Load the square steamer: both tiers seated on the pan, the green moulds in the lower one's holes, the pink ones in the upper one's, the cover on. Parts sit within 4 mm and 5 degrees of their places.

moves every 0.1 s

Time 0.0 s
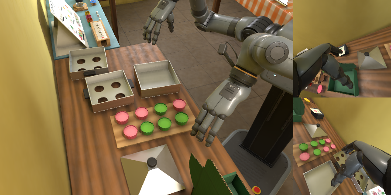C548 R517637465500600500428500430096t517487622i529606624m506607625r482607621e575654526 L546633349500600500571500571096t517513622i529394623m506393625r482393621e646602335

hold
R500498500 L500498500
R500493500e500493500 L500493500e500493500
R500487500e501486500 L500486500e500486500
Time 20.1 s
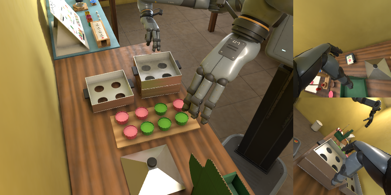C548 R508673498493591460532464413096t517488622i529605624m506606625r487540568e585628521 L535595338500600500571500571096t517513622i529394623m506393625r482393621e635564324

R501499492501502499500t500504501i499494501m500494500
R503499479504505498500t500510502i499488501m500489500
R505499465506509497500t500513502i499488501m500488500
R507499453508512496500t500512501i499489500m500488500
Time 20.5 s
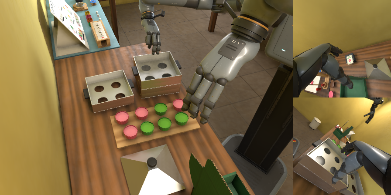C548 R509673490493594465525468409084t517495624i528594625m506597625r487540567e589629522 L535595338500600500571500571096t517513622i529394623m506393625r482393621e635564324

R508499446509513496500i500496500m500495500e520497506
R508499444509514496500i500496500m500495500e514493506
R508499444509514496500t500503498i500498500m500496500
R507499444509514496500t500502500i500495500m500493500r500501499
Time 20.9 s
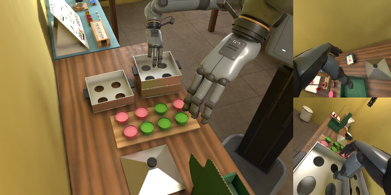C548 R512672467493598481504481402069t517503624i527589625m506590625r487540567e595627525 L535595338500600500571500571096t517513622i529394623m506393625r482393621e635564324

R507501443509514496500t499500500i500499500m500498500r500501500
R507504443509514496500t500504500i500499500m500498500
R507509445508514496500t500515499i500495500m500495499r500500498
R506517448508513496500t500499500i500501500m500501500r500499500
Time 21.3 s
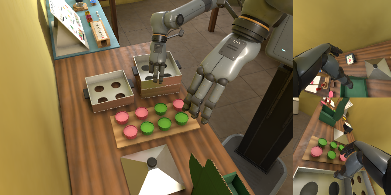C548 R515675443498600496482496402060t517509624i527586625m506585624r487541566e587622525 L535595338500600500571500571096t517513622i529394623m506393625r482393621e635564324

R505525452508512497500t500497500
R504530456507511497500
R504530467505508498500r500500501
R502527482503505500500
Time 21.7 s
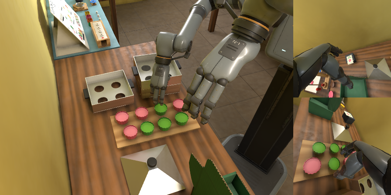C548 R518687425503600507467508406064t517506624i527588625m506587625r487540566e573624518 L535595338500600500571500571096t517513622i529394623m506393625r482393621e635564324

R501520493
hold
hold
R500500500500500500500
